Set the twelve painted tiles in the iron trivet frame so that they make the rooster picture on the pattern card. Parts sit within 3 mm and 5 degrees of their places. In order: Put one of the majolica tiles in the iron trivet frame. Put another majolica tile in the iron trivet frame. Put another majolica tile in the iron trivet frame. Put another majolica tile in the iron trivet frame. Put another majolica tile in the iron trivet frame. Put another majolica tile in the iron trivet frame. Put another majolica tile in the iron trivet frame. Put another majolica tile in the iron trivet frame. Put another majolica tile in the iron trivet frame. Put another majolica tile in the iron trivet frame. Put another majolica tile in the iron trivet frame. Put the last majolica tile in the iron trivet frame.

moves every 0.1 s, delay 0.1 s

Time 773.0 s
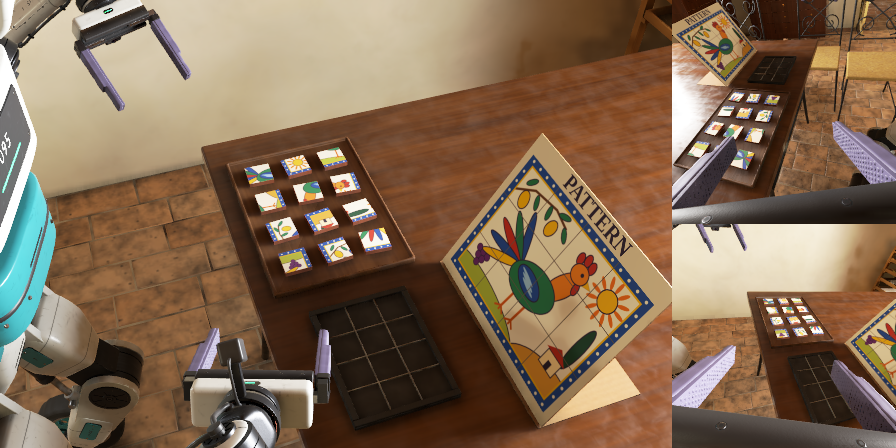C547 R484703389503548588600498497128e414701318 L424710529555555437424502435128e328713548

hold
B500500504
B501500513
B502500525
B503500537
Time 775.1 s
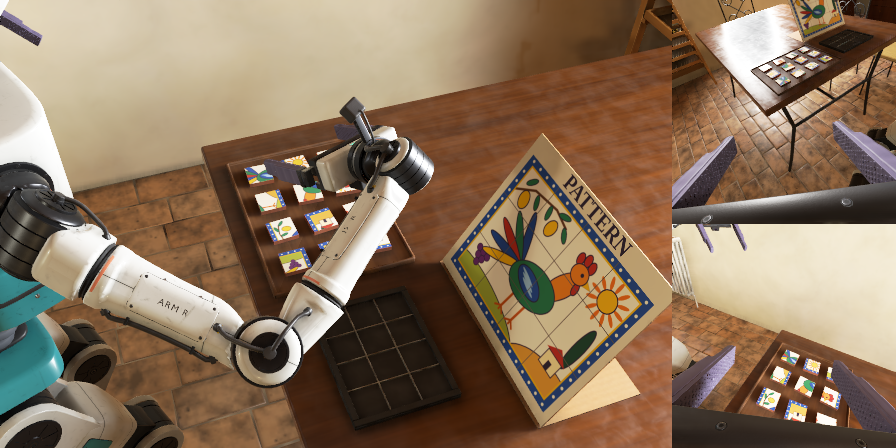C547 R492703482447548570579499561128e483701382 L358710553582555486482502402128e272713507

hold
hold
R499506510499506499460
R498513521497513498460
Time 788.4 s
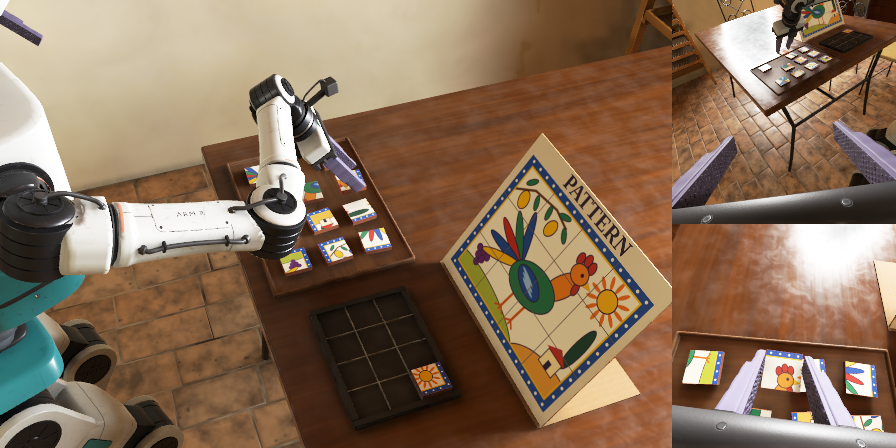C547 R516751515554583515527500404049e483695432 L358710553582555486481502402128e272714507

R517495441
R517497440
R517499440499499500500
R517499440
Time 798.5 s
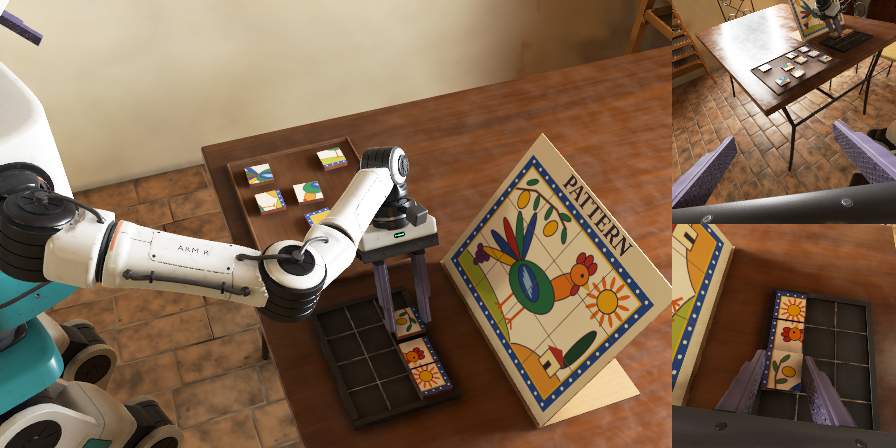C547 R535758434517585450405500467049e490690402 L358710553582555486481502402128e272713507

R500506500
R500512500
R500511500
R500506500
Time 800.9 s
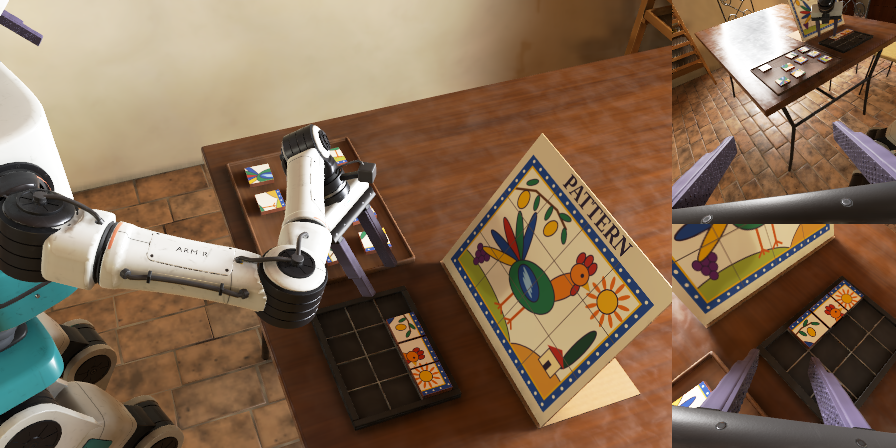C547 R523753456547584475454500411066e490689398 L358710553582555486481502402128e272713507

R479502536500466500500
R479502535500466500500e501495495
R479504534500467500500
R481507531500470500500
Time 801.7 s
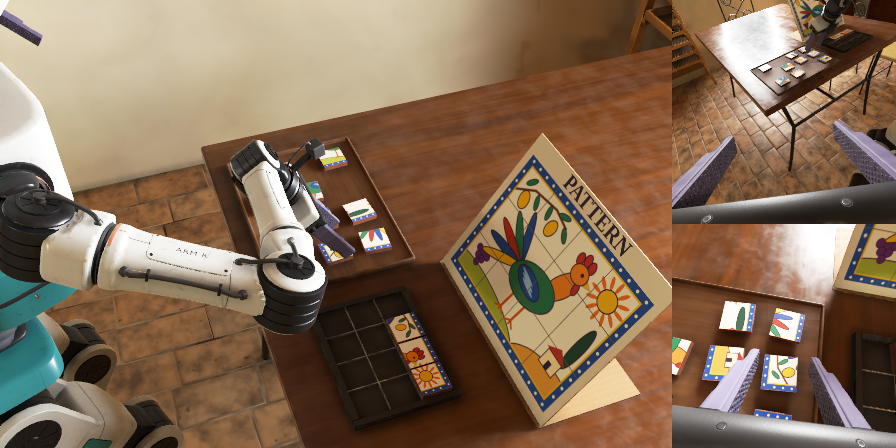C547 R508757482550584520537500407066e490689396 L358710553582555486481502402128e272713507

hold
hold
hold
R500506500500499500500
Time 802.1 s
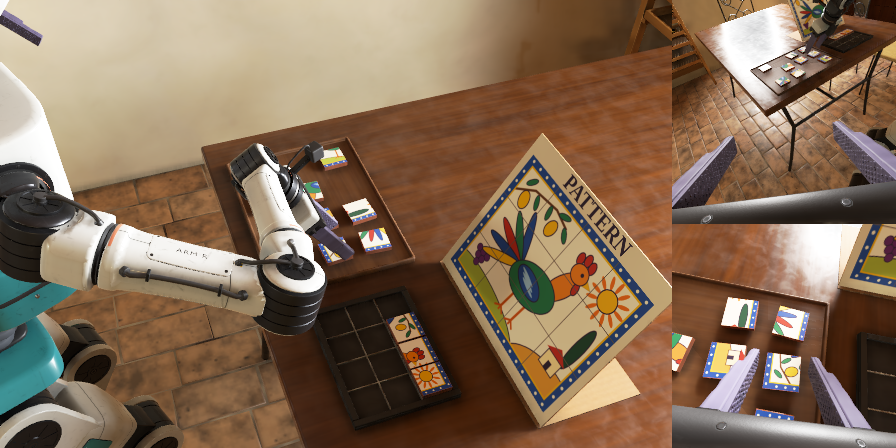C547 R508758482550584520538500407066e490689396 L358710553582555486481502402128e272713507

R500511499500498500500
R500510499
R500507499
hold
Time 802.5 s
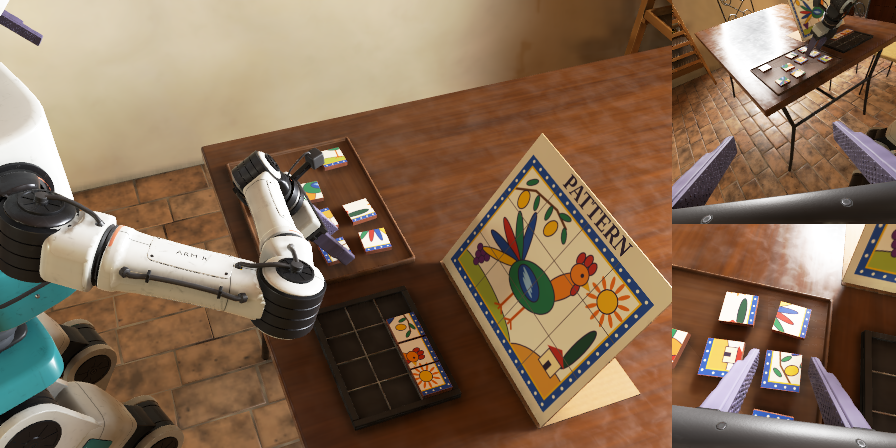C547 R508762482550584521539500408066e490690395 L358710553582555486481502402128e272713507

hold
hold
R500500500500500500474
hold
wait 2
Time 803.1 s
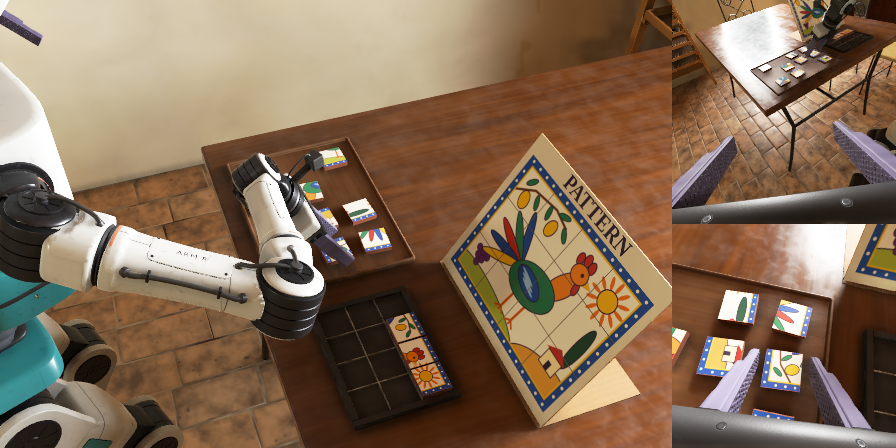C547 R508763482550584521539500408062e489691395 L358710553582555486481502402128e272713507

hold
hold
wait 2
R500490500500501500500
R502481497500504500500
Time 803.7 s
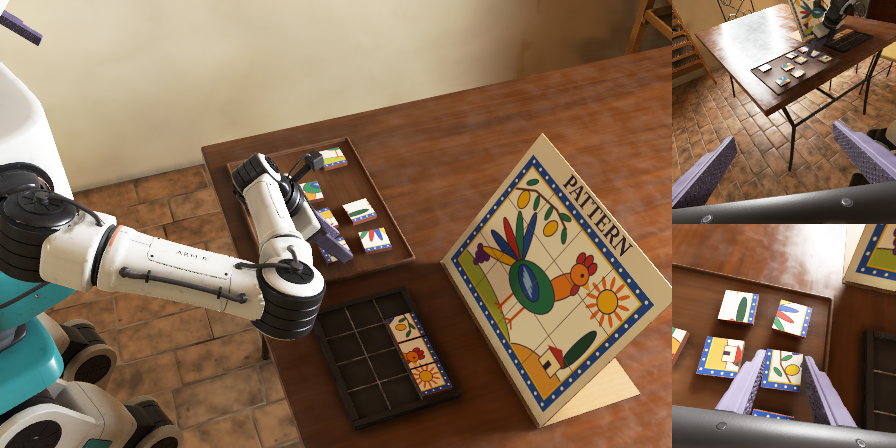C547 R507762481550584521539500408049e489691395 L358710553582555486481502402128e272713507

R508478489500515500500
R514481481500526500500e502495510
R518486476500532500500e502496513
R519492474500534500500e501499514
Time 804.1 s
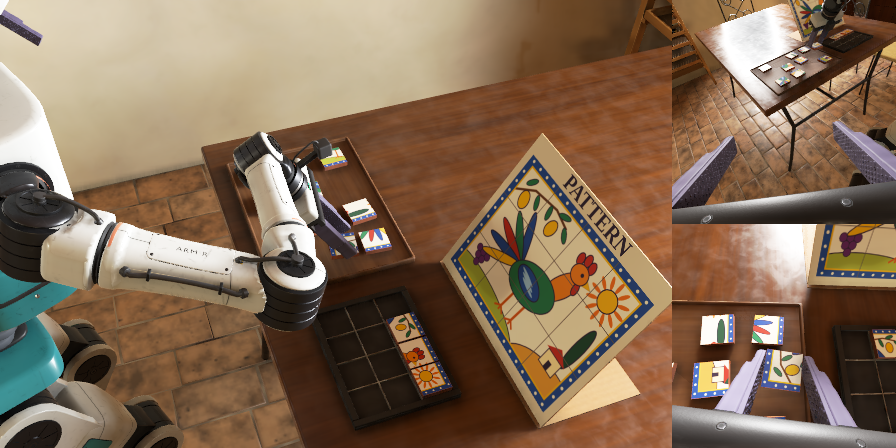C547 R512753476554584507512500401049e490688397 L358710553582555486481502402128e272713507

R519496474500535500500
R518498474500535500500
R517500473500535500500
R517500474499535500500
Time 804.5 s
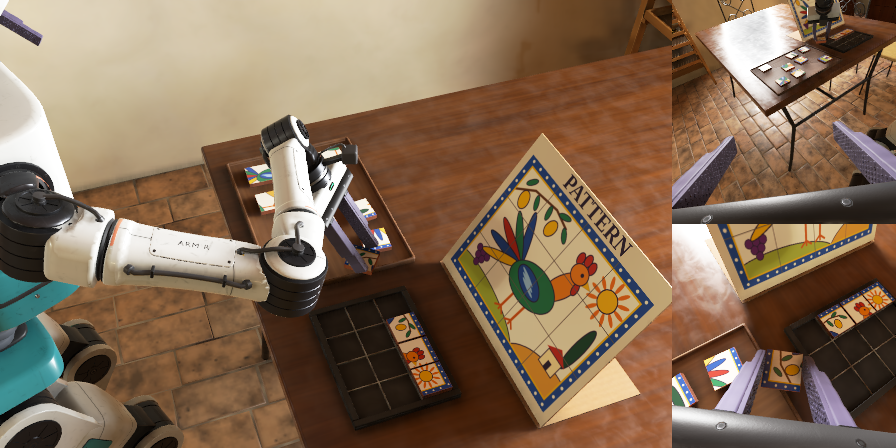C547 R520752464549585479460500409049e490689403 L358710553582555486481502402128e272713507

R516501474499535500500e501494514
R516502475500535499500e501493513
R516503476500533499500e500497512
R514506478500530500500e498502510
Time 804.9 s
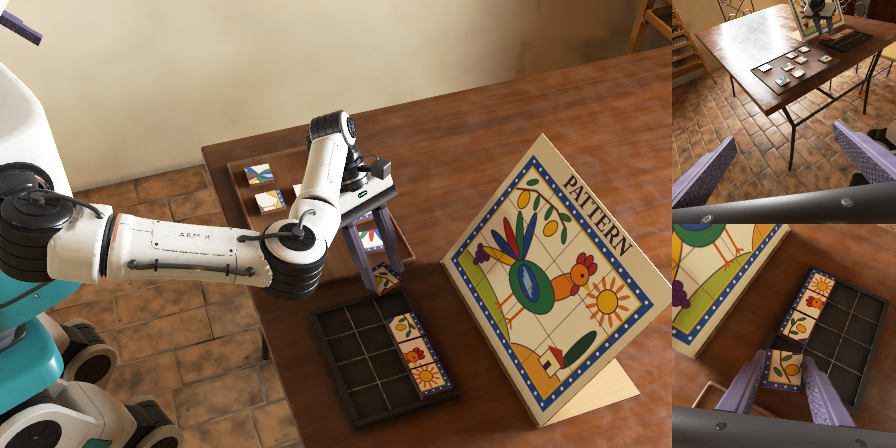C547 R527753452531584456418500443049e490688409 L358710553582555486481502402128e272713507

R510511486500520499500
R505515492500511499500
R502510497
R501503499
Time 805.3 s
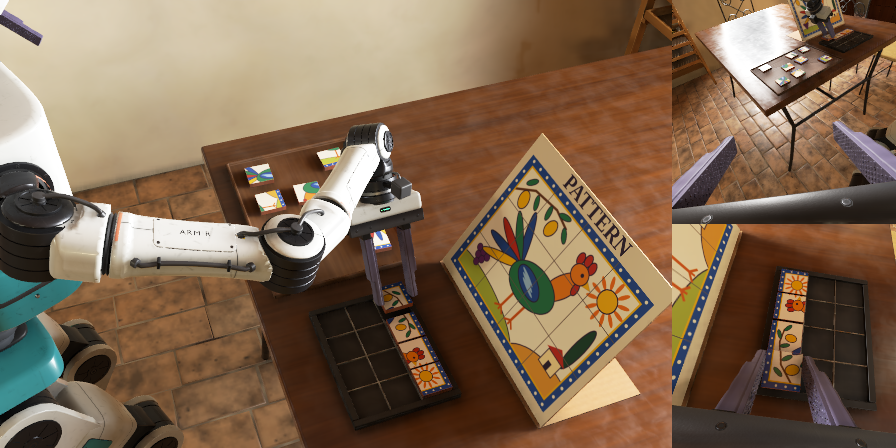C547 R531758447518584449405500467049e489690413 L358710553582555486481502402128e272713507

R500500500500500500500
hold
hold
R500505500
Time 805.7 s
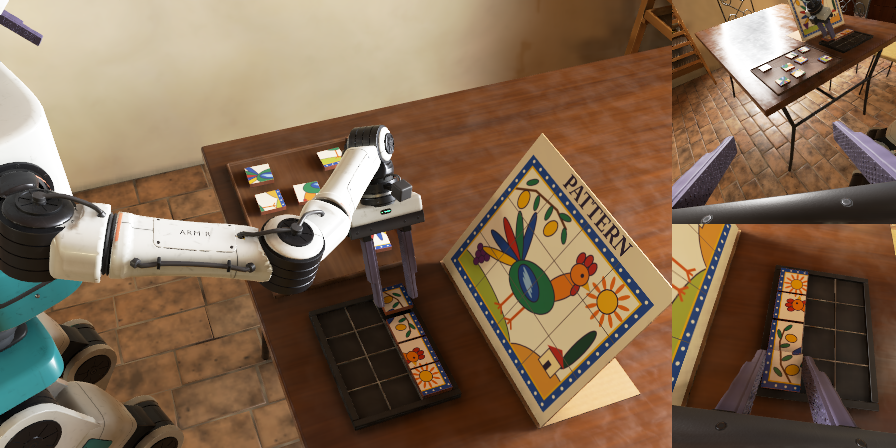C547 R531758447518584449405500467049e489690413 L358710553582555486481502402128e272713507

R500511500
R500511500
R500507500
hold
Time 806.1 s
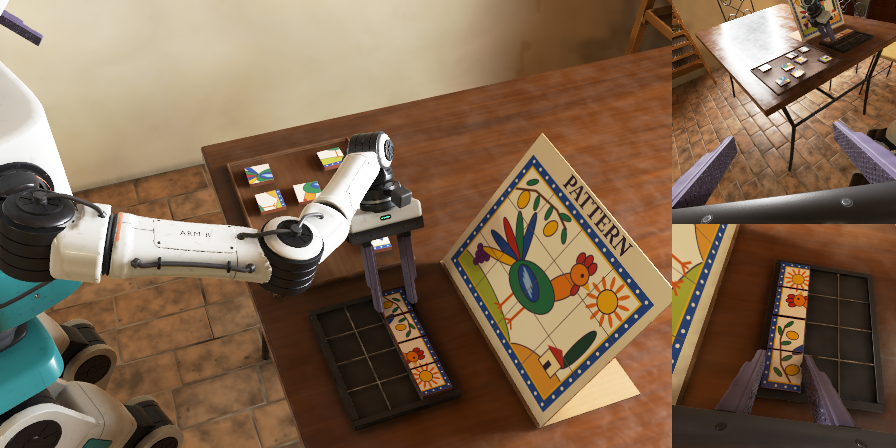C547 R531762447518584449405500467049e489691414 L358710553582555486481502402128e272713507

R500501500
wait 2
R500500500500500500510
R500500500500500500509
hold
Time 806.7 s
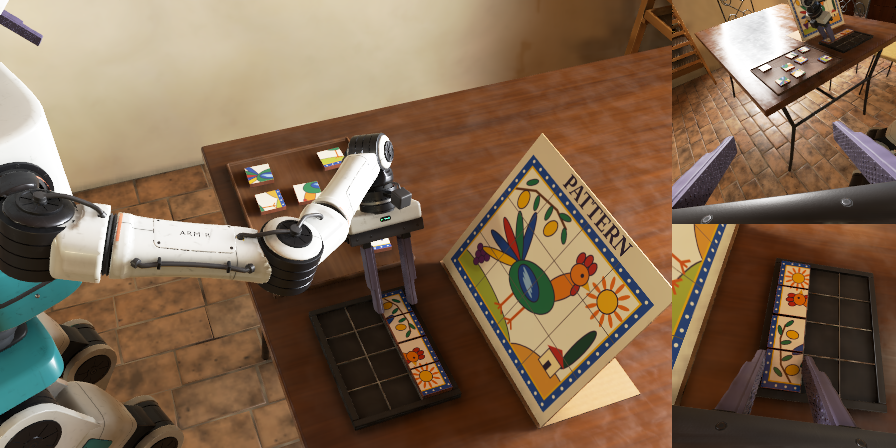C547 R531762447518584449405500467050e489692414 L358710553582555486481502402128e272713507

hold
hold
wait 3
R499491502500498500508
R499482506500495500500
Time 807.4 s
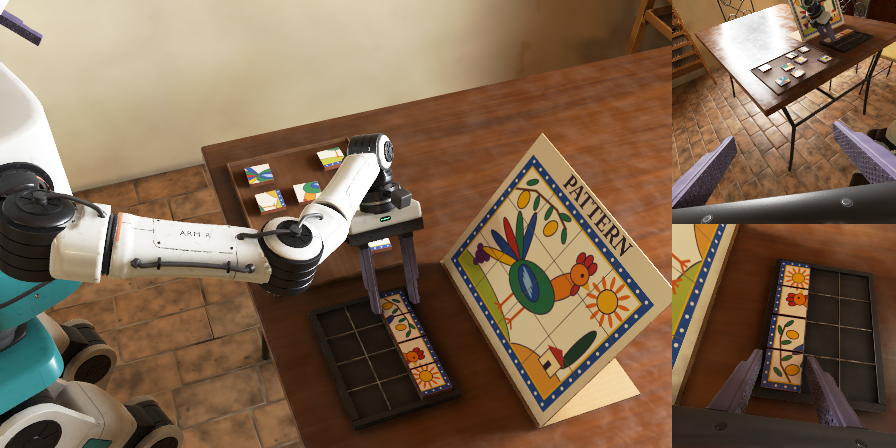C547 R531762447518584449406500467058e489692414 L358710553582555486481502402128e272713507

R497480519500485500500
R495483532500474500500
R493488540500468500500
R493493544499466500500
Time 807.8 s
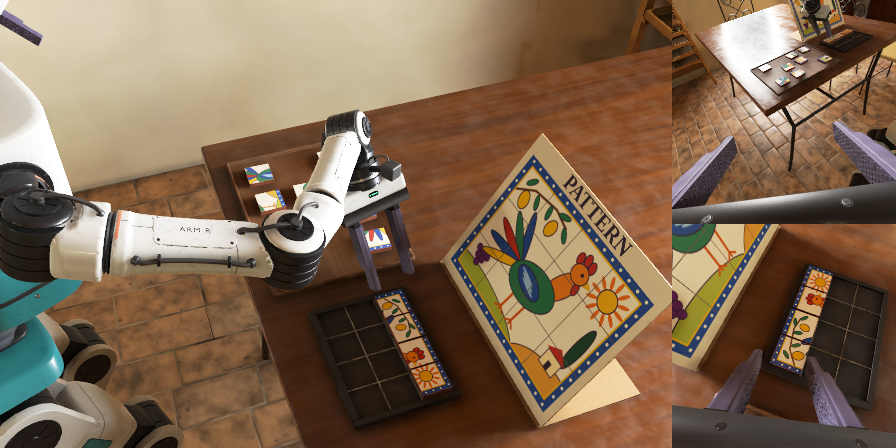C547 R529754457532584456419500441058e490688414 L358710553582555486481502402128e272713507

R493497545499465499500
R492499545500465499500
R491499545500465500500
R491500546500464500500
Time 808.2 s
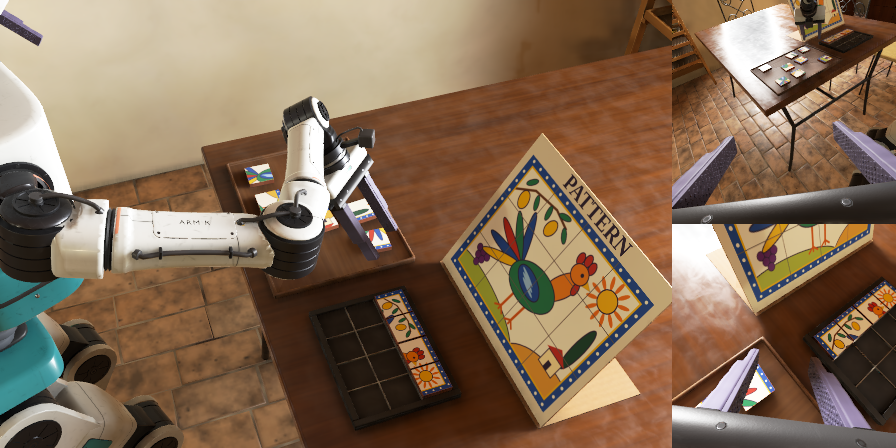C547 R526752477551583478460500408066e489687417 L358710553582555486481502402128e272713507

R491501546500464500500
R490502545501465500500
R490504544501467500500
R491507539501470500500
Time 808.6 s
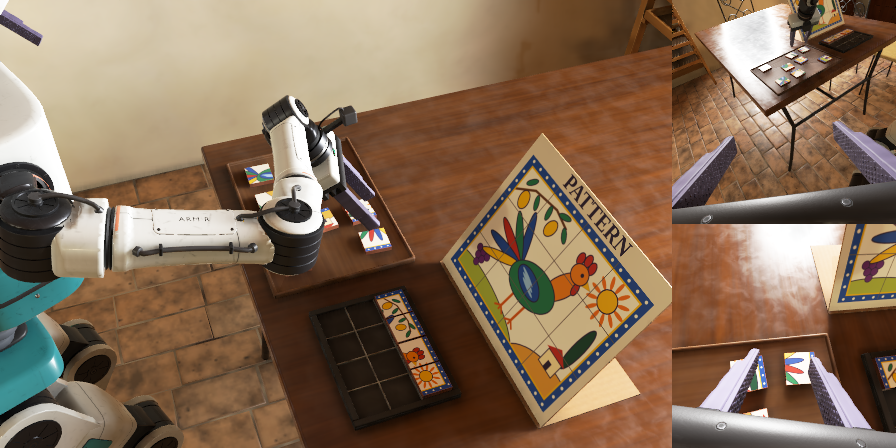C547 R522753497555583507514500401066e490686418 L358710553582555486481502402128e272713507

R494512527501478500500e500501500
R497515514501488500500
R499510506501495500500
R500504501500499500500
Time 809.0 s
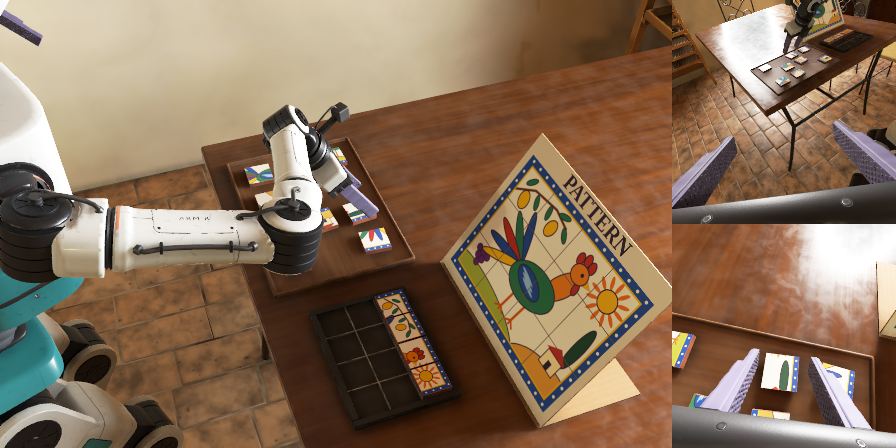C547 R519758507551583523541500409066e489687418 L358710553582555486481502402128e272713507

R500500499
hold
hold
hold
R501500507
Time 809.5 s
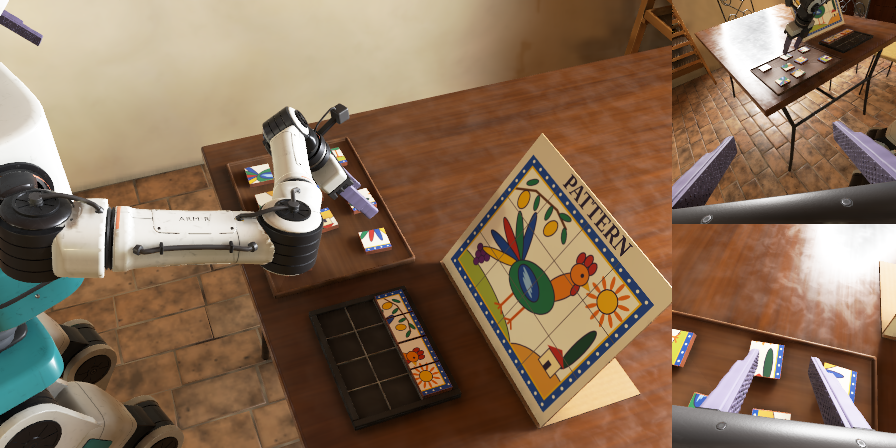C547 R519758507551583523541500409066e489687419 L358710553582555486481502402128e272713507

R501500514
R501500518
R501500516
R500500509
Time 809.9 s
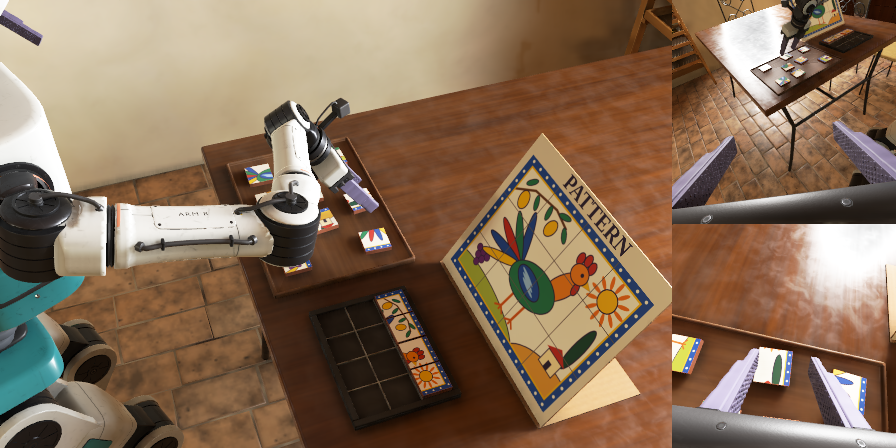C547 R520758512551583523541500409066e488688423 L358710553582555486481502402128e272713507

R500500503
hold
hold
R500507500
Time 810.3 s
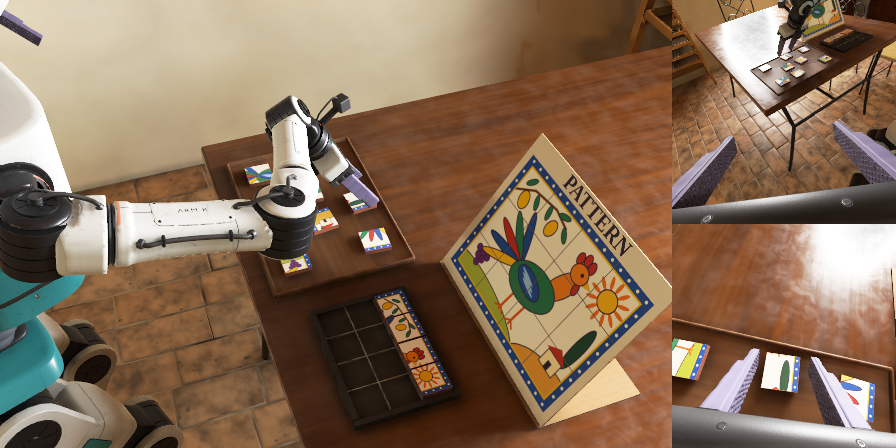C547 R520758515551583523541500409066e487688426 L358710553582555486481502402128e272713507

R500513500
R500512500
R500506500
R500503500
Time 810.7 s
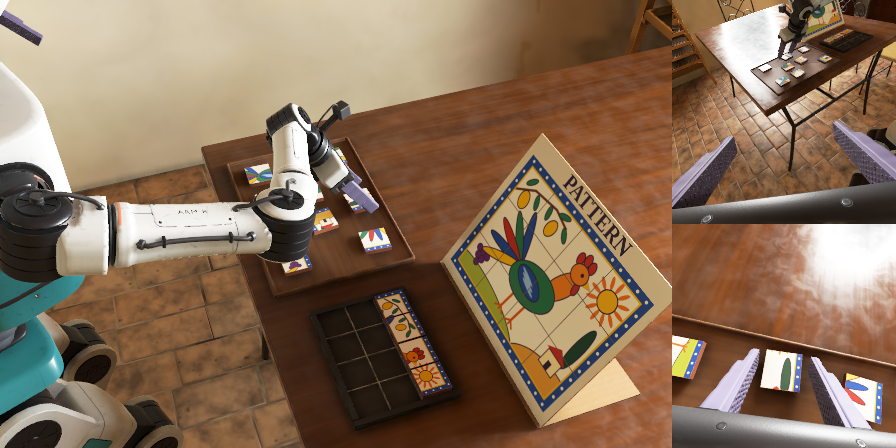C547 R520762515551583523541500409066e487690426 L358710553582555486481502402128e272713507

hold
hold
R499500500500500500474
hold
R500500500
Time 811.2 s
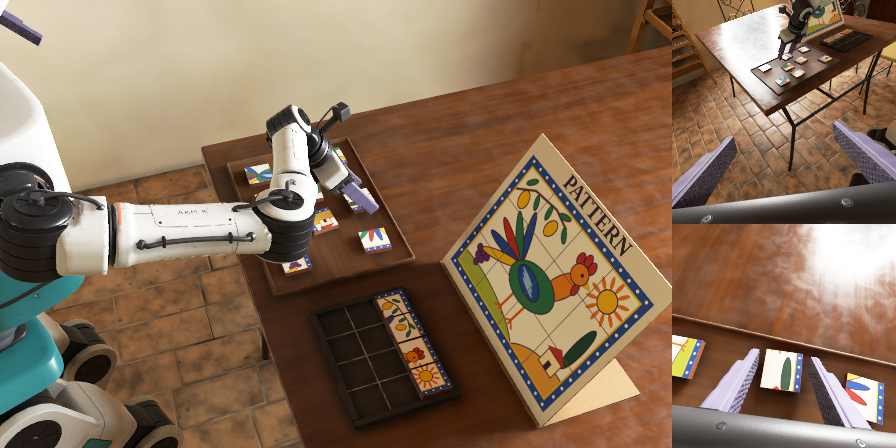C547 R520763515551583523541500409066e486690426 L358710553582555486481502402128e272713507

hold
hold
hold
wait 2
R500489499
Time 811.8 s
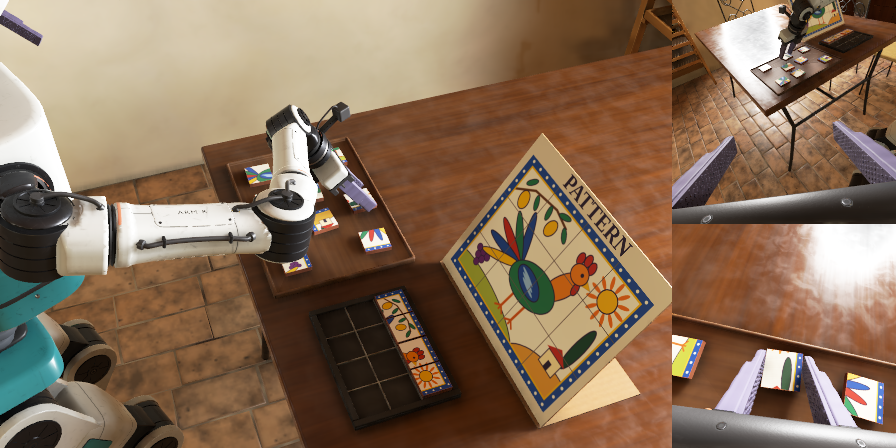C547 R520763515551583523541500409049e486690426 L358710553582555486481502402128e272713507

R501479495
R503474478500501500500
R506475460
R507481447500501500500
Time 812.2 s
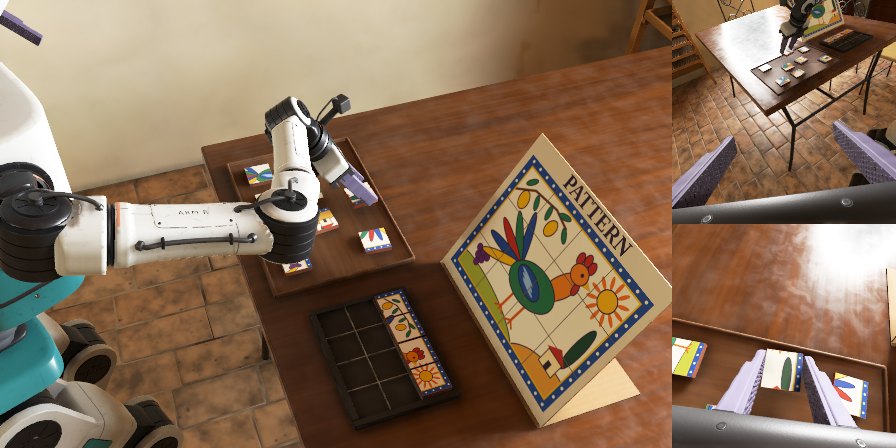C547 R520755511551583522540500408049e489687421 L358710553582555486481502402128e272713507

R508489440500502500500e507487443
R508494438
R508497437499502501500
R508498437
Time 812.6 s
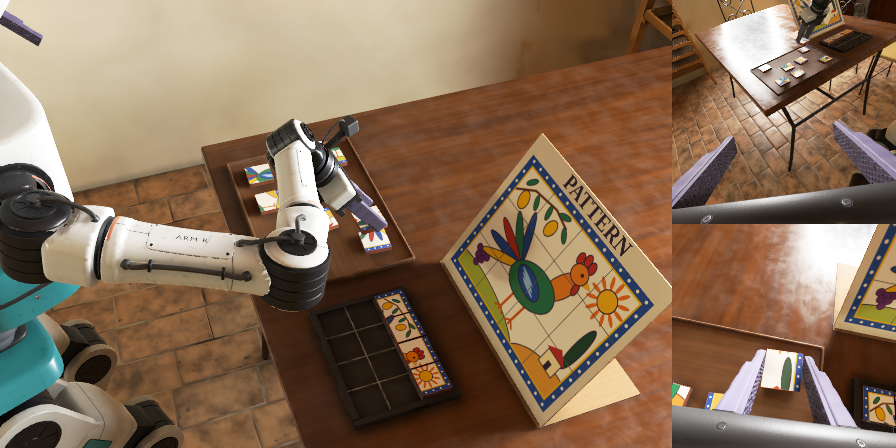C547 R523749486552582522539501408049e492682397 L358710553582555486481502402128e272714508

R508499437
R508500437500502500500
R508501438
R508501438
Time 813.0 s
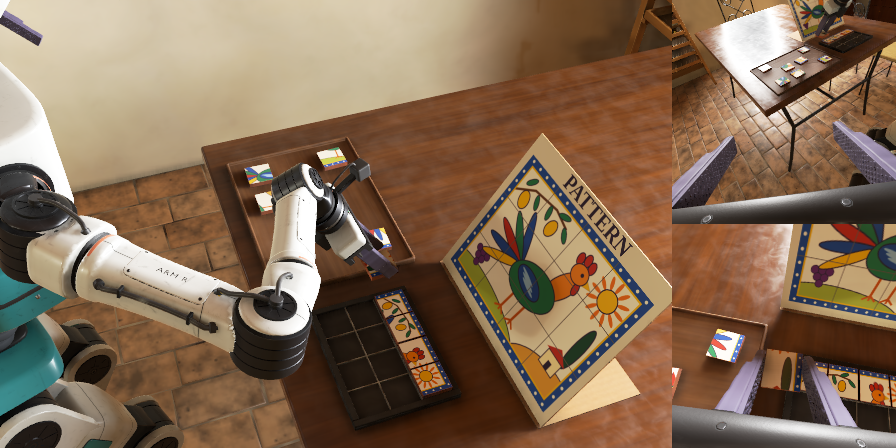C547 R527749458552583521536501407049e485678370 L358710553582555486481502402128e271714508

R508502438499502500500
R508503438
R508505439
R507508442500501501500
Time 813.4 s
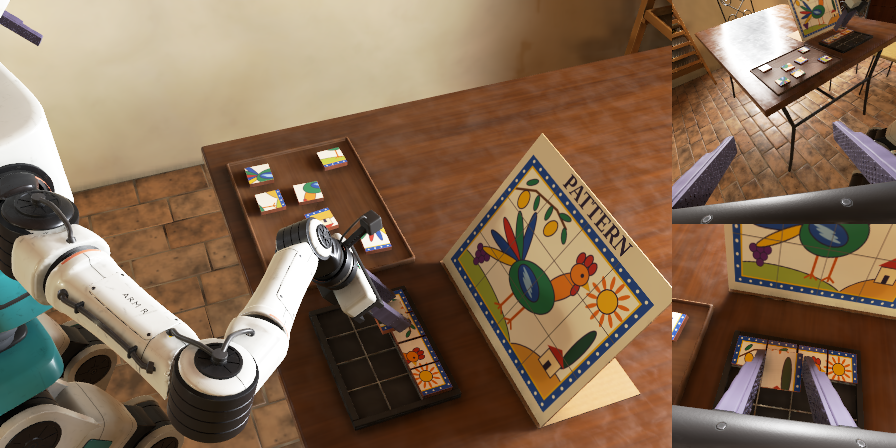C547 R530750431553583519534500406049e471673349 L358710553582555486481502402128e272714508

R507512448500502500500
R504518465
R501519484499501500500
R501512495
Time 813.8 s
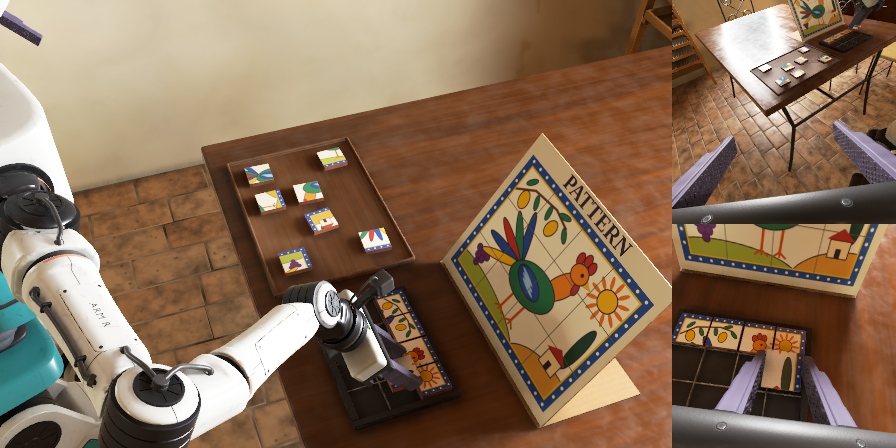C547 R533755409553583519533501406049e459667340 L358710553582555486481502402128e272714508

hold
hold
hold
R500506501500499500500
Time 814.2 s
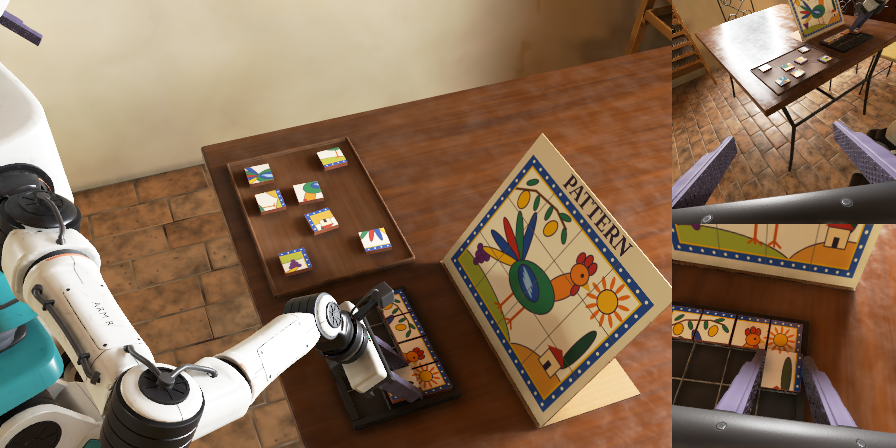C547 R533758408553583518532500405049e460668340 L358710553582555486481502402128e271714508

R499511501
R500511500
R500506500
R500503500
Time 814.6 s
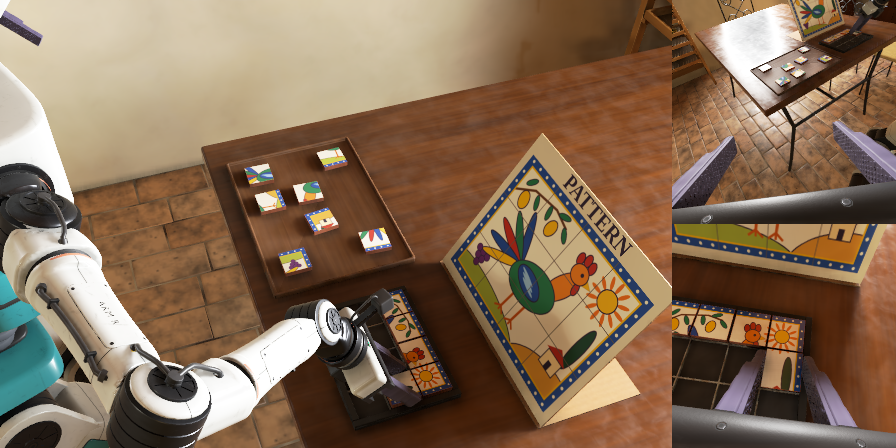C547 R533762408553583518533500406049e462668341 L358710553582555486481502402128e271714508

hold
hold
R500501500500500500510
R500501500500500500509
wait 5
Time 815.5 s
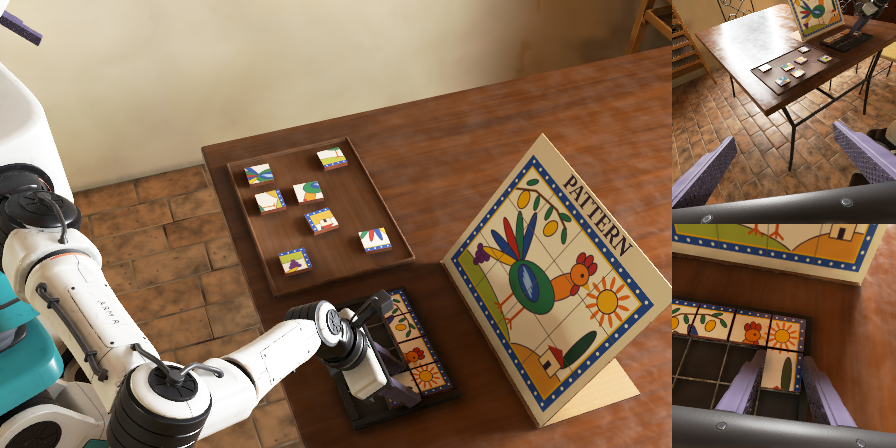C547 R533762408553583519533500406049e462668341 L358710553582555486481502402128e271714508

hold
hold
hold
R500490501500500500508
R498480506
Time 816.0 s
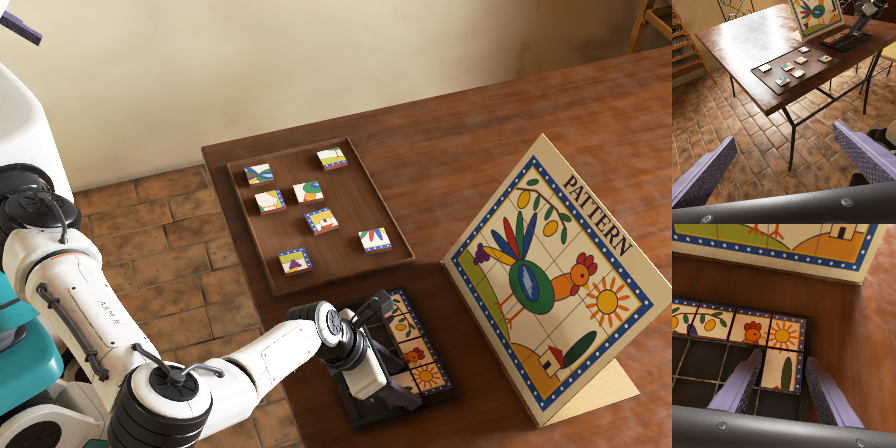C547 R533762408553583518533500406058e462668341 L358710553582555486481502402128e271714508

R492476522
R487478538500501500500
R483484549
R482490555500501500500
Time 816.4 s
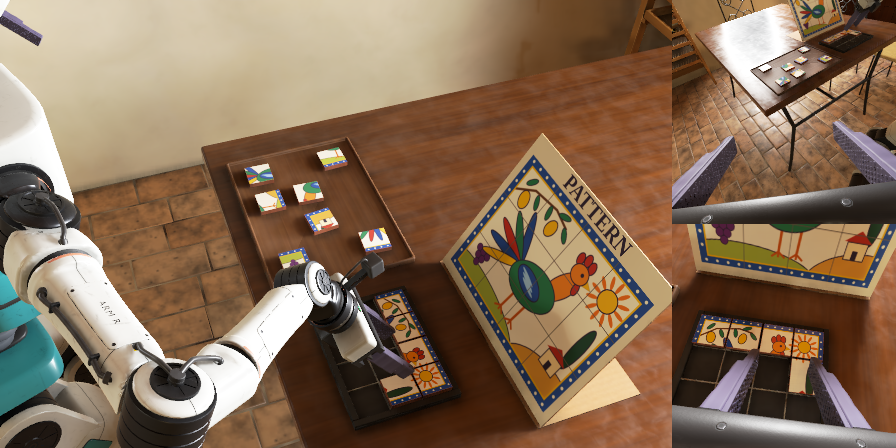C547 R529752420553583518533500405066e463669342 L358710553582555486481502402128e271714508

R481495557500501500500e536515537
R480497558e536512544
R480497558
R480498557500501500500
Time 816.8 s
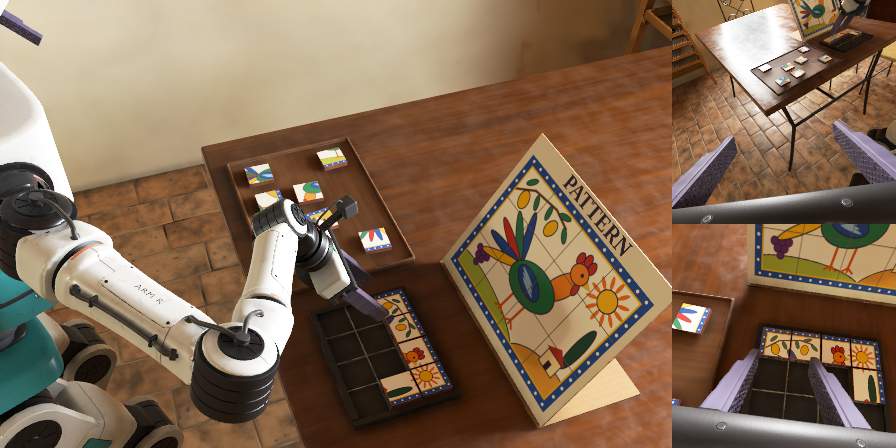C547 R520750445553583518532500405066e478675358 L358710553582555486481502402128e272713507

R480499557
R480500557500501500500
R480500558
R480501558e509508562
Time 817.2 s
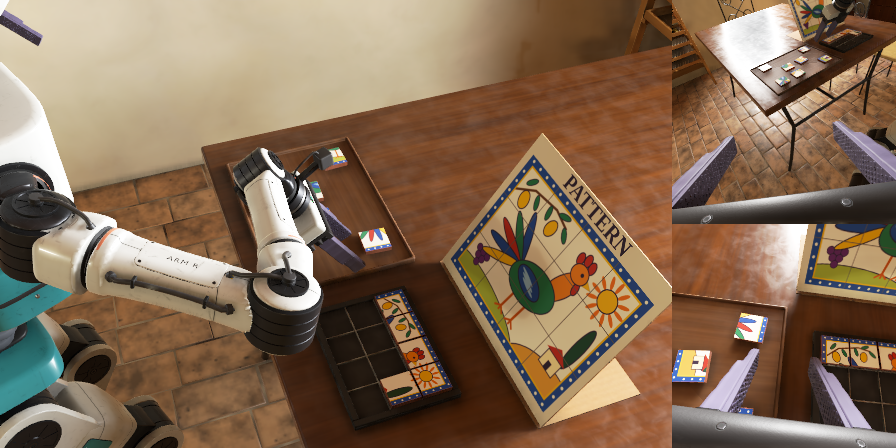C547 R511749470553583516530500405066e489681383 L358710553582555486481502402128e272713507

R480501557501501500500e503506562
R480501557e497506562
R479502557
R480504557
